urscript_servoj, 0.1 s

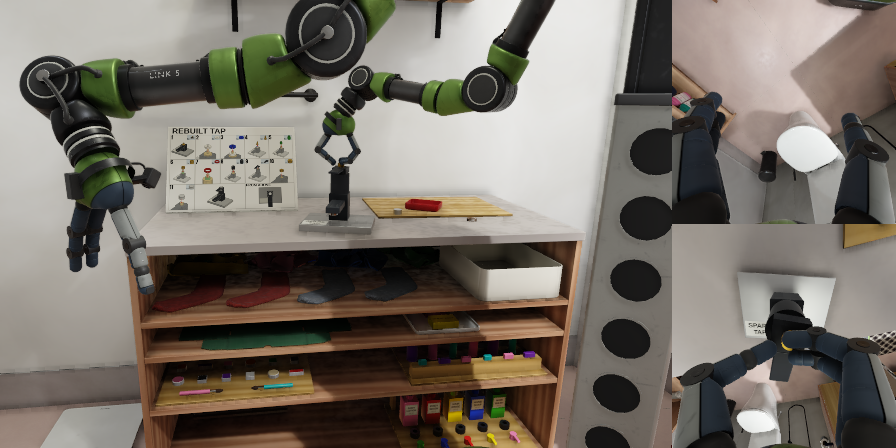R joints 2 18 82 24 -68 141, 634 -192 175, 0 0 -100, -82 -57 0, 8, tips 0 -16 129, 12 7 125, -12 11 128. L joints 41 32 52 -27 -114 -45, 442 594 129, 0 0 -100, -100 0 0, 126, tips 0 75 145, 12 -74 147, -12 -74 147. Torso joints 782. Base. Camera -142 906 344, 56 -79 -24, -81 -58 1
servoj([0.0273, 0.3125, 1.4275, 0.4259, -1.1820, 2.4536]) # right
rq_move(240) # right
set_thumb([0.000, -0.016, 0.129]) # right
set_index([0.012, 0.007, 0.125]) # right
set_middle([-0.012, 0.011, 0.128]) # right
servoj([0.7110, 0.5641, 0.9012, -0.4753, -1.9865, -0.7884]) # left
rq_move(0) # left
set_thumb([0.000, 0.075, 0.145]) # left
set_index([0.012, -0.074, 0.147]) # left
set_middle([-0.012, -0.074, 0.147]) # left
set_torso([0.782])
set_base([0.000, 0.000, 0.0000])

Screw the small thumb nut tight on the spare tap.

servoj([0.0742, 0.3900, 1.2981, 0.6495, -1.4242, 1.9378]) # right
rq_move(202) # right
set_thumb([0.000, -0.019, 0.130]) # right
set_index([0.012, 0.025, 0.132]) # right
set_middle([-0.012, 0.024, 0.132]) # right
servoj([0.7095, 0.5647, 0.9018, -0.4756, -1.9884, -0.7875]) # left
set_base([0.000, 0.000, -0.0002])
